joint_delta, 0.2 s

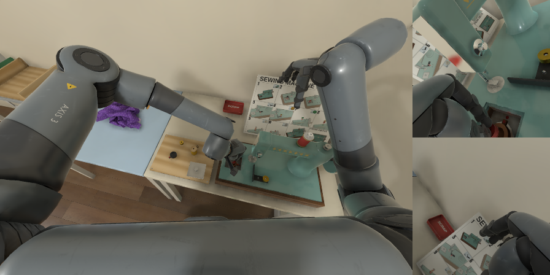R joints 17 39 2 135 35 -106 26, 506 -287 362, 3 -5 -100, 100 6 3, 96, tips 17 -13 122, 29 106 123, 6 107 125, -18 107 121. L joints 90 22 -108 98 -137 34 -106, 398 -132 86, -1 0 -100, -60 80 0, 0, tips 15 -40 124, 24 -53 125, 6 -44 67, -13 -40 59. Torso joints 735. Base. Camera 120 -2 696, 54 -1 -84, -3 -100 0

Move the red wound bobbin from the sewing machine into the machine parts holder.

R500500500499500501500500t500500500i500500500 L506502501503508499497500t502490497i499510496m500500498r500499498 B500500500
